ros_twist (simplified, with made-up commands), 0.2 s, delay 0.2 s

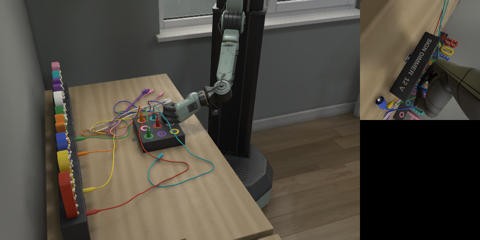R 495 -218 66, -23 -93 -28, 97 -20 -12, 0, tips 22 42 128, 25 67 131, 8 55 76, -14 52 67. Base. Camera 1710 185 840, -82 -22 -53, -26 97 -1

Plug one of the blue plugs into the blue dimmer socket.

twist: {linear: {x: -0.009, y: 0.004, z: -0.013}, angular: {x: 0.00, y: 0.00, z: 0.00}}
gripper: {position: 0.000}
thumb: {thumb_x: 0.000, thumb_y: 0.000, thumb_z: 0.000}
index: {index_x: 0.000, index_y: 0.000, index_z: 0.000}
middle: {middle_x: 0.000, middle_y: 0.000, middle_z: 0.000}
ring: {ring_x: 0.000, ring_y: 0.000, ring_z: 0.000}
cmd_vel: {linear: {x: 0.000, y: 0.000}, angular: {z: 0.00}}
